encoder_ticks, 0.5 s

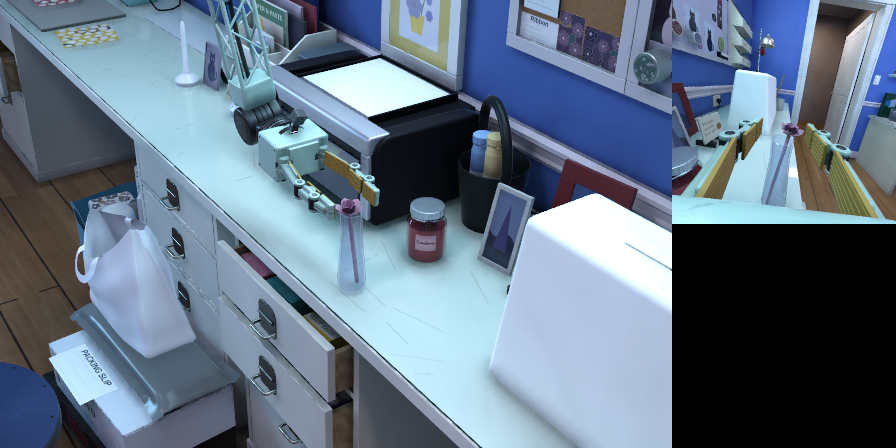R joints 29 66 104 -111 81 -9, 638 -687 940, -11 -99 -9, -99 11 0, 84. Torso joints 178. Base. Camera -300 -1823 1763, 54 67 -51, 78 -63 -1
2374,2800,3234,783,2971,1944,84,178,0,0,2048

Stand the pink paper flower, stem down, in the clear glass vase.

2321,2745,3290,835,2979,1943,84,178,0,0,2048
